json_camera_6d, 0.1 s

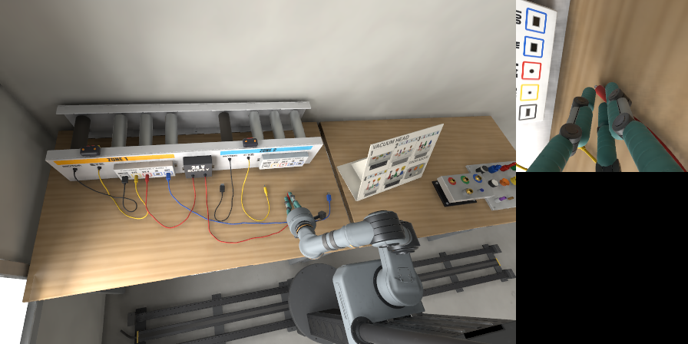R 141 114 1088, -14 -46 88, 80 47 38, 16. Base. Camera 1004, 16 -45 -88
{"arm": {"position": [0.141, 0.114, 1.088], "rotation": [0.586, -0.752, -0.302, 0.798, 0.471, 0.375], "gripper": 0.016}, "base": [0.000, 0.000, 0.000]}

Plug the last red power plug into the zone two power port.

{"arm": {"position": [0.141, 0.112, 1.086], "rotation": [0.586, -0.752, -0.301, 0.798, 0.472, 0.375], "gripper": 0.000}, "base": [0.000, 0.000, 0.000]}
